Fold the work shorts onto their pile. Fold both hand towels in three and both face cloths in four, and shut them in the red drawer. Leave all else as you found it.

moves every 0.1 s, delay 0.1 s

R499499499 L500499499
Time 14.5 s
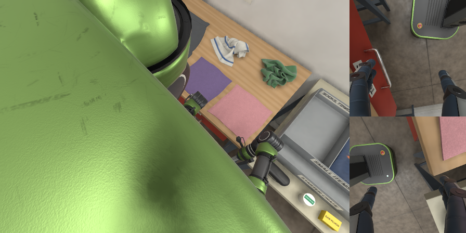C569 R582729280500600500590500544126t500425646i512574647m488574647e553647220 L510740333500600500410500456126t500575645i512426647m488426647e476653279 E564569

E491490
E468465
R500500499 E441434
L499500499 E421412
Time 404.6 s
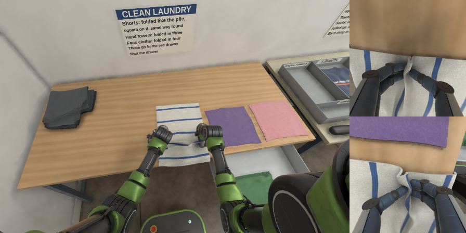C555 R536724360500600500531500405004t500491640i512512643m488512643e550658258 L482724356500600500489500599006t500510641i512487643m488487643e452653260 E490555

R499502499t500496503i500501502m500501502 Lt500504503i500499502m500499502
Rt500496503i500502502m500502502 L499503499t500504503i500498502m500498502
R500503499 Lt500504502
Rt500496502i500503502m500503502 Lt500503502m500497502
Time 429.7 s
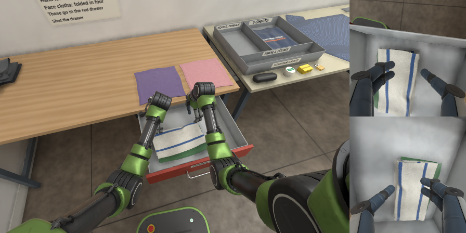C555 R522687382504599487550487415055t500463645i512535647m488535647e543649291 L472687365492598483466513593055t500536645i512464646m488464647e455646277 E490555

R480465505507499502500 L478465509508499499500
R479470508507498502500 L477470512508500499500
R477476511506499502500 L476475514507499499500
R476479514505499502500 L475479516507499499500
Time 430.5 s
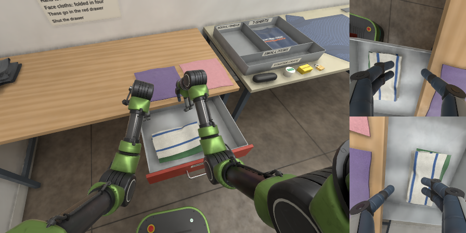C555 R507670391500600500553500415056t500463645i512536647m488536647e537644299 L456670376495600499464499593056t500537645i512464646m488464647e450644281 E490555

R467488537505500502500 L468489531505498499500
R466490541504500502500 L468490533505499500500
R464492545504500502500 L466493536505499500500
R465494545504500502500 L467494536505499500500
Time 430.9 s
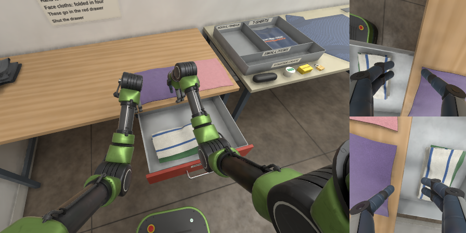C555 R496667404498600504553505415056t500463645i512536647m488536647e531636309 L445667387496600504462495592056t500537645i512464646m488464647e446640288 E490555

R475496532504499501500 L476496526504499499500
R486497516
R496498504
hold
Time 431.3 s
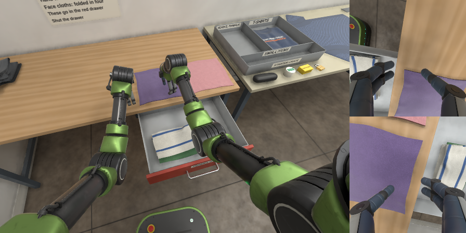C555 R488666414497600507553508416056t500463645i512536647m488536647e528629315 L438666395497600508461492592056t500537645i512464646m488464647e444637291 E490555

R501499499
hold
hold
hold
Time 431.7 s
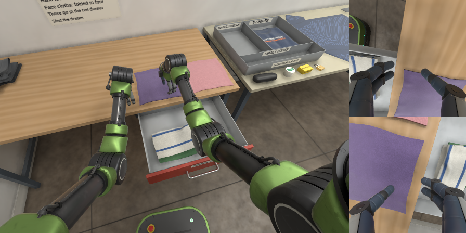C555 R488666414497600508553509416056t500463645i512536647m488536647e528629315 L438666395497600508461491592056t500537645i512464646m488464647e444637291 E490555

L501499500
R501499499
hold
hold
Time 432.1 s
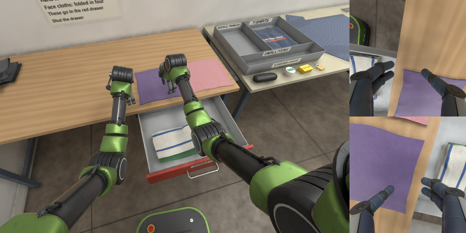C555 R488666414497600508553509416056t500463645i512536647m488536647e528629315 L438666395497600508461491592056t500537645i512464646m488464647e444637292 E490555

hold
hold
R500499499 B506500497
B517501492
B529502487
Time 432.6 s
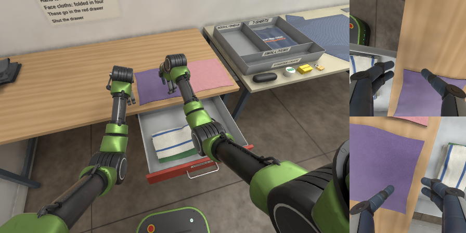C555 R488666415497600509553509416056t500463645i512536647m488536647e528629318 L438665396497600509461491592056t500537645i512464646m488464647e444637295 E490555

B537502484
B542502482
B543502481
B541502481
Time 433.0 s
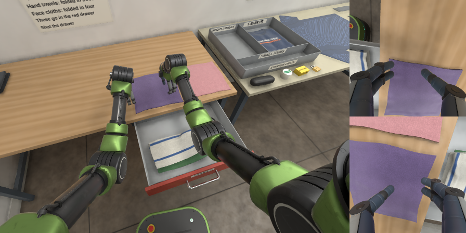C555 R488667415497600508553508416056t500463645i512536647m488536647e528629317 L438666396497600508461492592056t500537645i512464646m488464647e444637294 E490555

B534502484
B524502489
B512501494
hold
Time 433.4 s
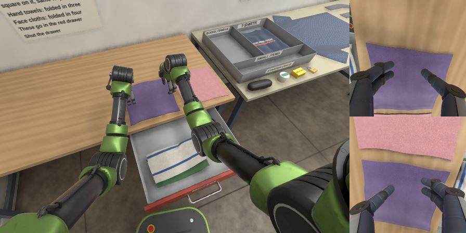C555 R488667413497600508553508416056t500463645i512536647m488536647e528630313 L438666394497600508461492592056t500537645i512464646m488464647e444637290 E490555

hold
hold
hold
hold
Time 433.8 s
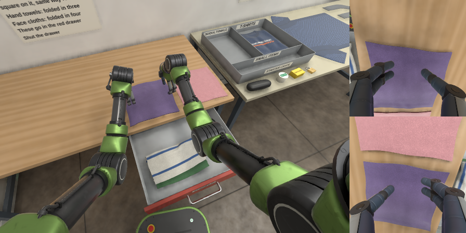C555 R488666415497600508553509416056t500463645i512536647m488536647e527629316 L438665396497600508461491592056t500537645i512464646m488464647e444637292 E490555

hold
hold
hold
hold
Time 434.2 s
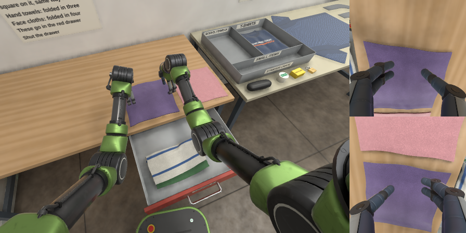C555 R488666414497600508553509416056t500463645i512536647m488536647e528629315 L438666395497600508461491592056t500537645i512464646m488464647e444637291 E490555

hold
hold
R499508502499500499500 L498509502499500499500
R497517504497501499500 L496518505497500499500
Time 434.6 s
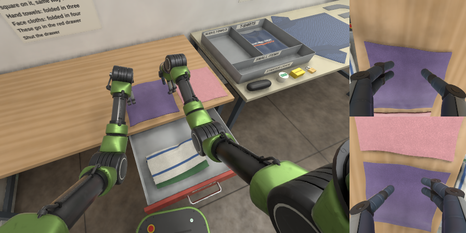C555 R488666415497600508553509416056t500463645i512536647m488536647e528629315 L438666395497600508461491592056t500537645i512464646m488464647e444637292 E490555

R496524506496501499500 L494525507496501498500
R495526508495501499500 L494527509495501498500
R495527508495501498500 L494528509496501498500
R495525507496501498500 L494526508496500499500
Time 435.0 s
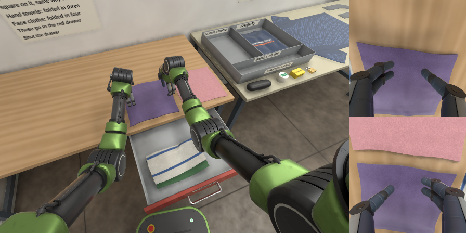C555 R486674417498600503553503415056t500463645i512536647m488536647e526624319 L437674398499600503462497592056t500537645i512464646m488464647e443634295 E490555

R497518504 L496518504
L498509501499500499500
hold
R501499498500500500500
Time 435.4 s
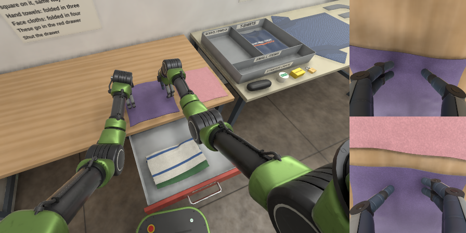C555 R485680419500600500552500415056t500463645i512536647m488536647e525621322 L435680400500600500462500592056t500537645i512464646m488464647e442632297 E490555

hold
R500499499
hold
R500499499
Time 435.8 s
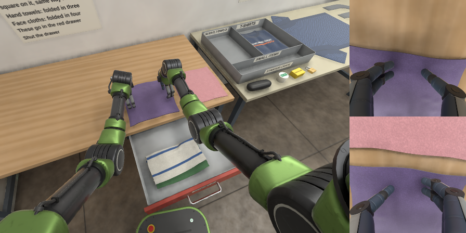C555 R485680419500600500552500415056t500463645i512536647m488536647e524620322 L435681400500600500462500592056t500537645i512464646m488464647e442632297 E490555

R500500499 L500500499
R501502498 L500502499
R501504498 L500504499500501501500
R501506498 L500505499
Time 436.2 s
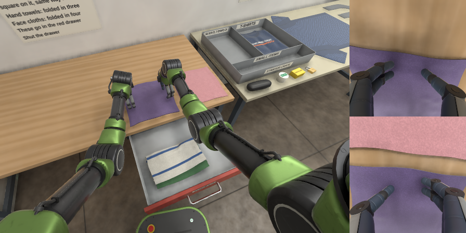C555 R485681419500600500552500415056t500463645i512536647m488536647e525620322 L435681400500600500462500593056t500537645i512464646m488464647e442632297 E490555

R500506499 L501505499
R500505499 L501505499500500500500
R500504499 L500505499
R500504498 L500504499
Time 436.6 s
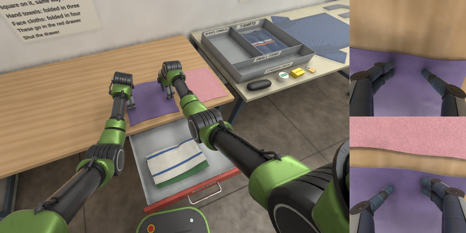C555 R485683419500600500552500414056t500463645i512536647m488536647e524620322 L435683400500600500463500593056t500537645i512464646m488464647e442632297 E490555

R500504498 L500504499
R500499499 L500499499
hold
hold
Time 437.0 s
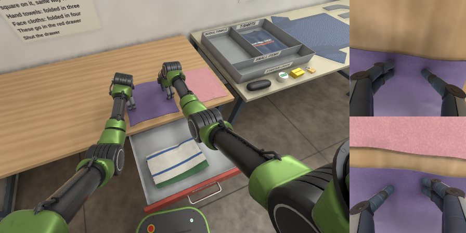C555 R485684419500600500552500415056t500463645i512536647m488536646e524620323 L435684400500600500463500593056t500537645i512464646m488464646e442632297 E490555

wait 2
Lt500501501i500500501
hold
R500500498m500499500 L500501499
R500501498 L500502499
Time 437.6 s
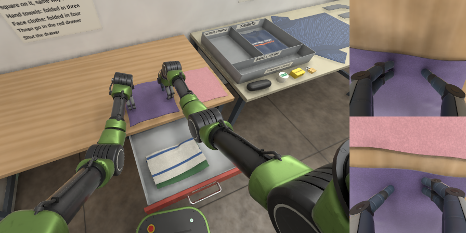C555 R485683419500600500552500415056t500463645i512536647m488536647e524620323 L435684400500600500463500593056t500537646i512464647m488464646e442632297 E490555

R500502498 Lt500500499
Rt500501500i500498500m500498500 L500503499t500498500i500502500m500502501
R500502498t500506500i500496500m500496500 Lt500495499i500504499m500504500
R500503499t500514497i500489498m500489498 Lt500487497i500510498m500509498
Rt500522495i500483497m500483497 Lt500481495i500516497m500515497
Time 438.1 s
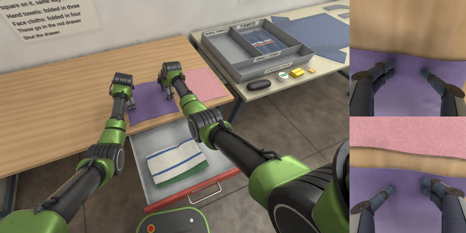C555 R485684419500600500552500415046t500469645i512532646m488532646e524620323 L435684400500600500463500593047t500532645i512467646m488467646e442632298 E490555

Rt500517496 Lt500485497i500513498
Rt500507499i500492499m500492499 L500502499t500494500i500507500m500507500
R501501498t500500502i500497501m500497501 L500502499t500500502
R501502498t500497503i500500502m500500502 Lt500502502
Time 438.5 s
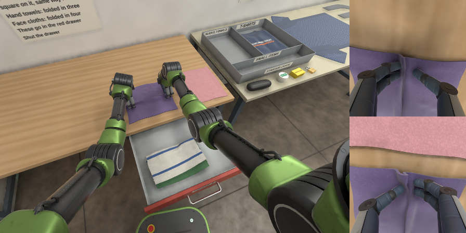C555 R485684419500600500552500415019t500483642i512519644m488519644e524619323 L435684400500600500463500593023t500519643i512479645m488478645e442632297 E490555

Rt500497502 L500503499t500503501i500500501m500500501
Lt500503501
Rt500498501 Lm500499501
R501504499t500497501i500502501m500502501 Lt500503501i500498501m500498501
Rt500492501i500507501m500507501 Lt500507501i500495501m500495501
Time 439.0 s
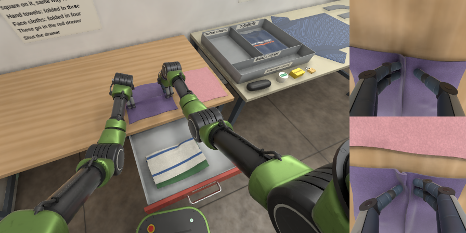C555 R485684419500600500552500415021t500481644i512519645m488519645e524619324 L435684401500600500463500593025t500521644i512479645m488478645e442632298 E490555

Rt500488501i500511501m500510501 Lt500510502i500492502m500492502
R501503498t500489501i500511501m500511501 Lt500509501i500491501m500492501
Rt500491501i500511501m500511501 Lt500508501i500491501m500491501
Rt500493501i500509502m500509501 Lt500507501i500491501m500492501
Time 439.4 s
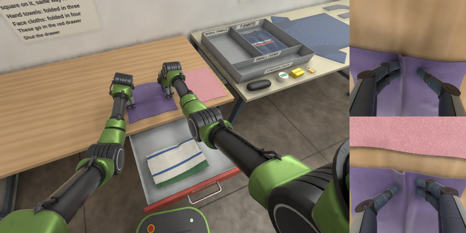C555 R485684420500600500552500414038t500471645i512526645m488526645e524619323 L435684401500600500463500593038t500529645i512474646m488474646e442632298 E490555

Rt500494501i500508502m500508502 Li500492502m500493502
Rt500498501i500504502m500504502 Lt500502501i500497502m500497502
Rt500505499i500498500m500497500 Lt500495499i500502500m500502500
Rt500516496i500489498m500488498 Lt500486496i500510498m500510498
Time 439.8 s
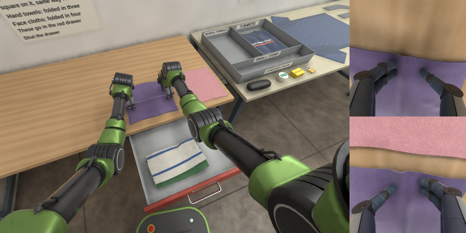C555 R485684420500600500552500415047t500467646i512530646m488531647e524619324 L435684401500600500463500593046t500533646i512470646m488470647e442632298 E490555

Rt500525492i500482495m500481495 Lt500478493i500516496m500516496
Rt500522492i500481495m500481495 Lt500481494i500516496m500515496
Rt500514496i500487497m500487497 Lt500487496i500512497m500512497
R500501499t500502502i500495501m500495501 Lt500497501i500505500m500505500
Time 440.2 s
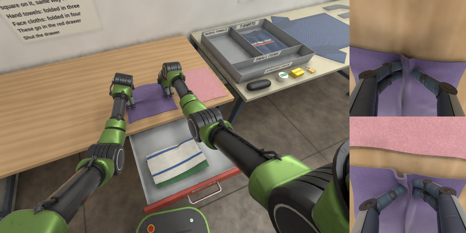C555 R485685419500600500552500415007t500490639i512514642m488514642e524619323 L435685400500600500463500593009t500511639i512485642m488485643e442632297 E490555

R500501498t500498503i500499502m500500502 L500501499t500503503i500500502m500501502
R500503498t500497503i500500502m500501502 L500502499t500505504i500499503m500498503
Rt500497503i500501502m500502502 L500503499t500505503i500498502
Rt500496503i500502502m500503502 L500504499i500497502m500497502
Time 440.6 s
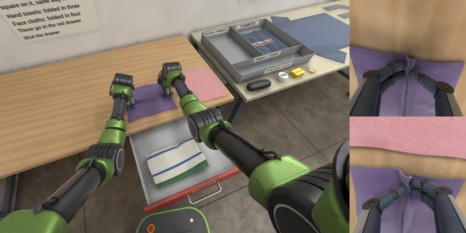C555 R485684419500600500552500414008t500488642i512513644m488513644e524619323 L435684401500600500463500593009t500513642i512487644m488487644e442632298 E490555

Lt500503502
R501504498 Lt500503502i500497502
Rt500497501i500502501m500503501 Lt500504502i500496502m500496502
Rt500493502i500506502m500506502 L500504498t500506502i500494502m500494502
Rt500490502i500509502m500509502 Lt500509502i500492502m500492502
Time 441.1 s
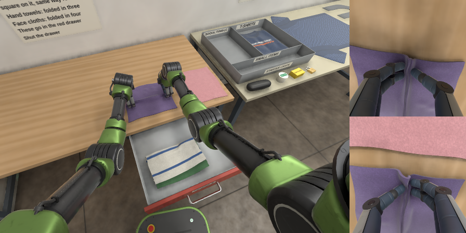C555 R485684420500600500552500415012t500485644i512514645m488514645e524619324 L435684401500600500463499593013t500516644i512486645m488486645e442632298 E490555

R500504498i500509502m500509502 Li500491502m500491502
Rt500491501i500509502m500509502 Lt500508502i500491502m500491502
Rt500493501i500509502m500508502 Lt500507502i500492502m500492502
R501504498t500494501i500508502m500508502 L500504498t500507501i500492502m500492502
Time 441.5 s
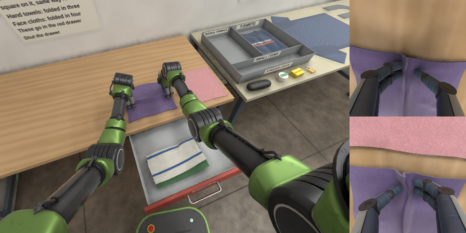C555 R485684420500600500552500415026t500477645i512520646m488520646e524619324 L435684401500600501463499593026t500522645i512480646m488480646e442632298 E490555

Rt500498501i500504502m500504501 Lt500502501i500496502m500496502
Rt500503499i500499500m500498500 Lt500496499i500501500m500501500
Rt500512496i500492498m500491498 Lt500490497i500506498m500507498
Rt500519493i500486496m500486496 Lt500484495i500511497m500511497
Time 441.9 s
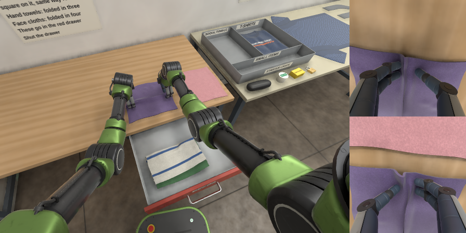C555 R485684420500600500552500415023t500479644i512520645m488519646e524619324 L435684401500600500463500593023t500520644i512480646m488480646e442632298 E490555

Rt500518493i500486495m500486495 Lt500486495i500510497m500511497
Rt500514494i500487496m500487496 Lt500486494i500512496m500512496
Rt500509497i500491498m500491498 Lt500491497i500509498m500508498
R501502498t500505499i500494499m500495499 Lt500496499i500505500m500504500
Rt500503500i500496500m500497500 L500502499t500499501i500502501m500502501
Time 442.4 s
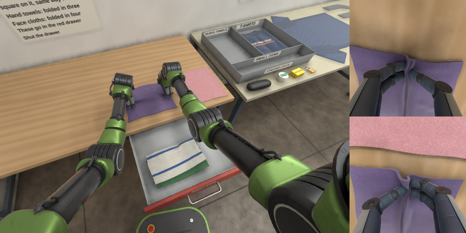C555 R485684419500600500552500415004t500489641i512511643m488510644e524619323 L435685400500600500463500593004t500510641i512488644m488488643e442632297 E490555

Rt500501501i500498501m500499501 L500503499t500500501i500500501m500500501
Rt500500501i500499501m500500501 L500504499t500500501
R500504498t500504500i500497500m500497500
Ri500496499 Li500501500m500501500
Rt500512495i500490496m500491496 Lt500493497i500507498m500506498
R501504498t500518490i500484493m500485493 Lt500485492i500513495m500513495
Rt500518490 Lt500482491i500515494m500515494
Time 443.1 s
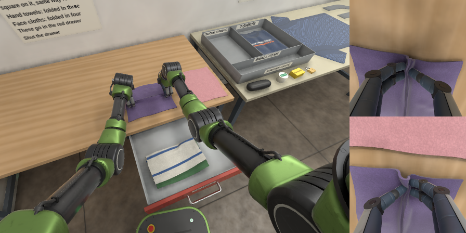C555 R485684420500600500552500415003t500490642i512511644m488510644e524619324 L435684401500600500463500593003t500509642i512489644m488489644e442632298 E490555

Rm500485494
Rt500517491i500485494
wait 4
R500499499 L500499499
R500494499 L500494499
R499488499 L500489500
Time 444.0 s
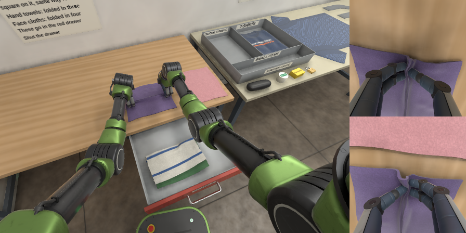C555 R485684419500600500552500415003t500490642i512510644m488509644e524619323 L435684401500600500463500593002t500509642i512489644m488490644e442632298 E490555

R499483499 L500483500i500514494
R499477500503500501500 L500477500503499501500m500514494
R499474501505499502500 L500474501505499502500
R498470503507498503500 L499470502507498503500t500483491
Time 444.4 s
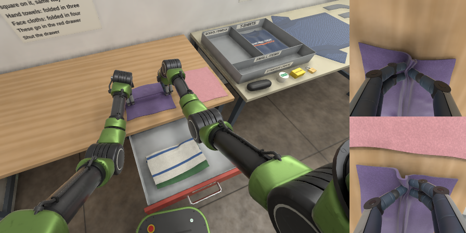C555 R485679419500600501552501415003t500490642i512510644m488509644e525621321 L435679400499600501462498593002t500509642i512490644m488491644e442632296 E490555

R496467506508498503500t500518491 L497467505508498503500
R495465509509497503500 L496465507508498503500
R494466511509497503500 L496466508509498503500
R493469512510498504500i500485494 L495469510510498504500
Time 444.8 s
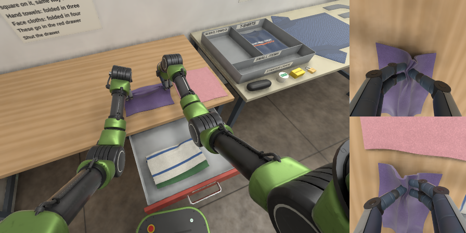C555 R483668422496599511554511417003t500489643i512510644m488508644e525623320 L434668403496599510461489591002t500509642i512490644m488491644e443633296 E490555

R493472514510499504500 L494472511511499504500
R492476517511499505500 L492475515511499505500
R490478520512499505500m500486494 L490478519512500505500
R489480524513500505500t500519490 L489480524513500505500i500514495
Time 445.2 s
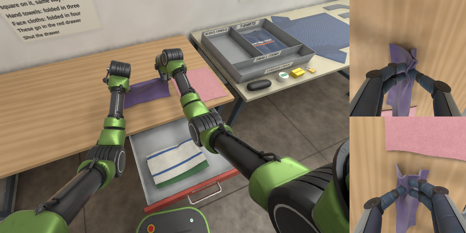C555 R480659428491597522555523420003t500489643i512509645m488508644e525622321 L432659408491597522460476589002t500509643i512490644m488491644e443633296 E490555

R489482525513500505500 L488483525512500505500
R492487518 L492488519509500504500
R496494509505500502500 Lt500481490i500514494
R499497502 L499497502
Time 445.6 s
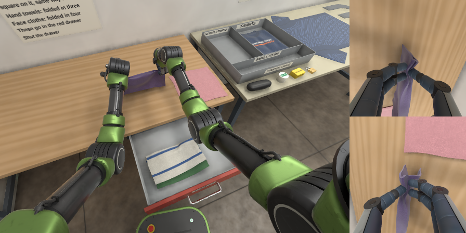C555 R477654435486593533553535423002t500489643i512509644m488508644e524620322 L428654415486593533462464585002t500510643i512491644m488492644e442631298 E490555

hold
hold
hold
hold
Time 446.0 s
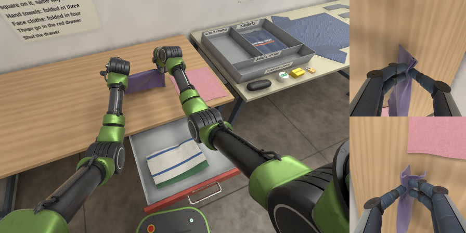C555 R477654436486593535553537424002t500489643i512509644m488508644e524620322 L428654416485593535462463585002t500510643i512491644m488492644e442631298 E490555

hold
hold
hold
hold
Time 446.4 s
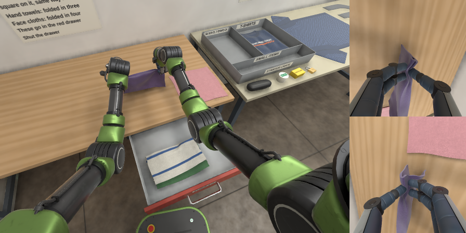C555 R477654436486593535553536424002t500489643i512509644m488508644e524620322 L428654416485593534462463585002t500510643i512491644m488492644e442631298 E490555

hold
L500499499
hold
hold
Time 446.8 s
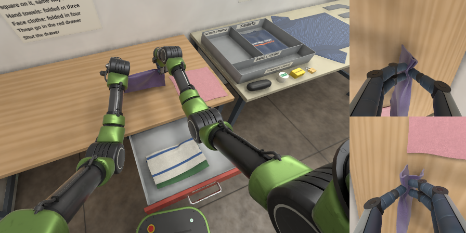C555 R477654436486593535553536424002t500489643i512509644m488508644e524620322 L428654416485593534462463585002t500510643i512491644m488492644e442631298 E490555

hold
hold
hold
hold
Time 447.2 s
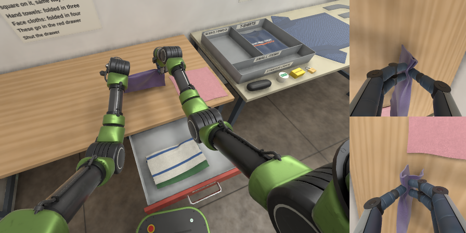C555 R477654436486593535553536424002t500489643i512509644m488508644e524620322 L428654416485593534462463585002t500510643i512491644m488492644e442631298 E490555

hold
hold
hold
hold
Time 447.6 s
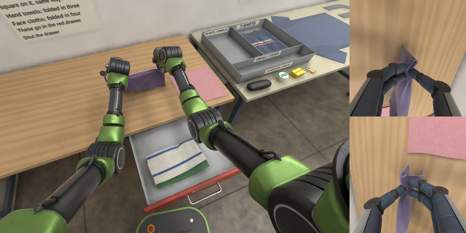C555 R477654436486593535553536424002t500489643i512509644m488508644e524620322 L428654416485593534462463585002t500510643i512491644m488492644e442631298 E490555

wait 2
R503504491500501501500 L503505491
R506511482 L507511482500500499500
R512518468499501501500 L513517469
R517520457498501500500 L517520458499500499500
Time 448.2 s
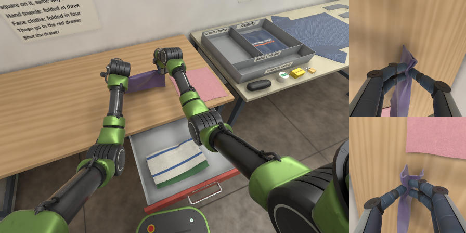C555 R478656432486593535552537423002t500489643i512509644m488508644e526626318 L429656413486593534462463585002t500510643i512491644m488492644e443635293 E490555

R521522447498500499500 L521522448498500499500
R523523442497500499500 L523523443497500499500
R523525443496500498500 L523525443496500498500
R521527447495500498500 L521527447495499498500
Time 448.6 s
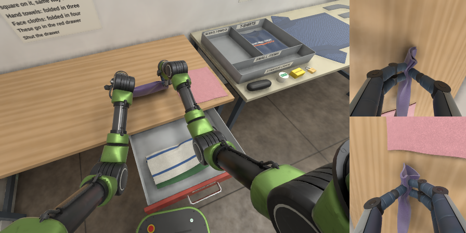C555 R485664416486594532552535422002t500489643i512509644m488508644e531640303 L436664396487594533462465585002t500510643i512491644m488492644e445646279 E490555

R518530455494500498500 L518529455494499498500
R515531463494500498500 L514530463494500498500
R511528473495500498500 L511529473495500498500
R508525480496500498500 L508525480496500498500
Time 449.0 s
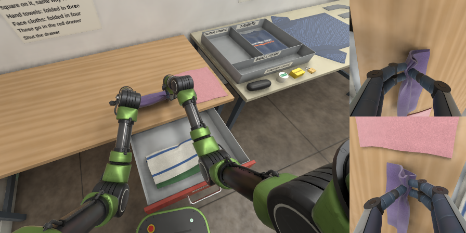C555 R491674401488596527553529420002t500489643i512509645m488508644e535647293 L442673382489596527461471587001t500510643i512491644m488492644e446651268 E490555

R505519487497500498500 L505519487496500498500
R504514491497500499500 L503514491
R502507494498500499500 L502508495498500499500
hold
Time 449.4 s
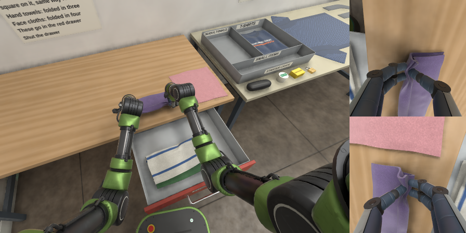C555 R492680397490597523554525419002t500489643i512509645m488508644e536648290 L444680377491597523460475588001t500510643i512491644m488491644e446652266 E490555

R500501498 L501500498
hold
hold
hold
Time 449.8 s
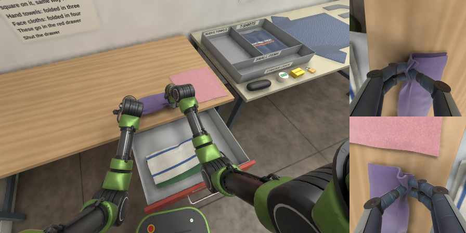C555 R493681397491597522554524419002t500489643i512509645m488508644e536648290 L444681377491597522460476588001t500510643i512491644m488491644e446652266 E490555

hold
hold
R500498499
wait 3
R501499498 L500499498t500482490
R501498496t500510495i500494497m500496497 L501499496t500491495i500505498m500504498
R502498495t500491501i500511501m500513502 L501498495t500510501i500488502m500488502
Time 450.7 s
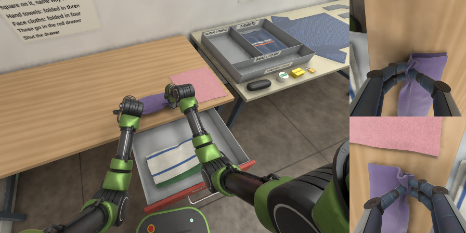C555 R493680396491597522554524419003t500489643i512509645m488508644e537649290 L444681377491597522460476588002t500510643i512491644m488491644e446652265 E490555

R502498495t500478502i500523502m500524502 L502498495t500524502i500477502m500476502
R502498495t500475502i500524502m500525502 L502498495t500526503i500476502m500475502
R502498495t500483501i500516501m500516501 L502498495t500517502i500485501m500484501
R502498495t500494500i500507500 L502498495t500506500m500494500
